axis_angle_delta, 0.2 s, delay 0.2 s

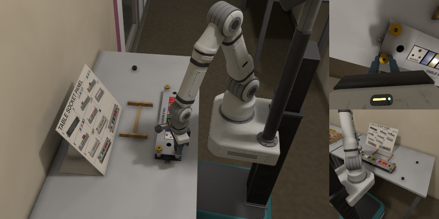R 292 256 59, 0 0 -100, 51 -86 0, 26. Base. Camera 179 1176 1145, 14 -72 -68, -98 -20 1

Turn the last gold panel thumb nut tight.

position: 0.1 0.0 0.0; rotation: 0.00 0.00 -1.00 13.2; gripper: 0.0
base: 0.0 0.0 0.0
